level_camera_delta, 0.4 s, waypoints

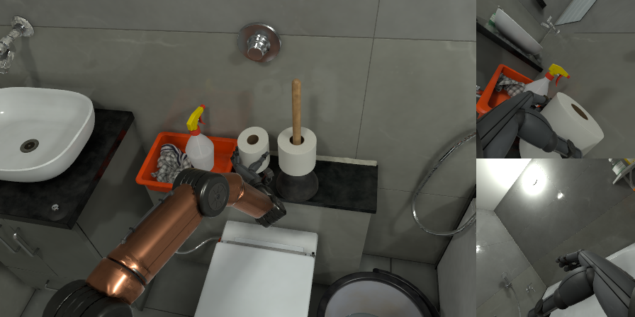R 104 608 -135, 45 -5 89, 88 -15 -45, 81, tips 13 -10 103, 18 89 104, 3 90 105, -11 90 102. L -63 932 852, 31 -1 95, 95 -4 -31, 81, tips 11 7 104, 17 -86 105, 3 -87 106, -11 -87 104. Camera 1089, -8 74 66, 99 11 0

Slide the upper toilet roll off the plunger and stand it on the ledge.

R500500500 L500575500500500500486t500455499i500521503m501516501r501509502
